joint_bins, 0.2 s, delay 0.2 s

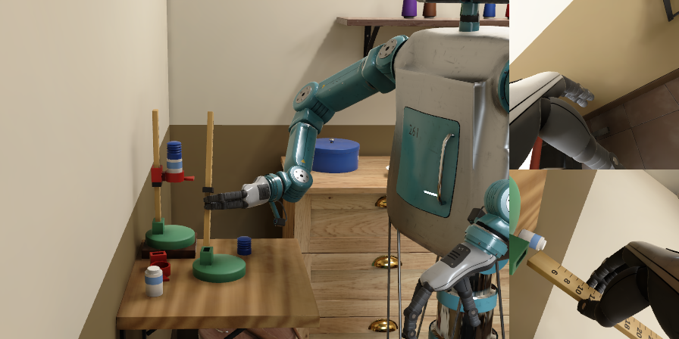R joints 42 62 -88 111 -73 -52 60, 502 -264 153, 94 -31 -17, 35 90 27, 18, tips 16 32 123, 20 64 125, 4 64 124. L joints -32 38 16 144 28 -73 23, 290 329 109, -5 0 -100, -100 0 5, 96, tips 15 12 123, 21 -106 124, 4 -106 125. Torso joints 363. Base. Camera 890 1170 610, -31 -92 -25, -95 32 1

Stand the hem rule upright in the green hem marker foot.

129 129 128 129 132 130 120 7 128 128 128 128 128 128 128 128 128 128 128 128 128 128 128 128 255 128 128 128 128 128 128 128 128 128 128 128 128 128
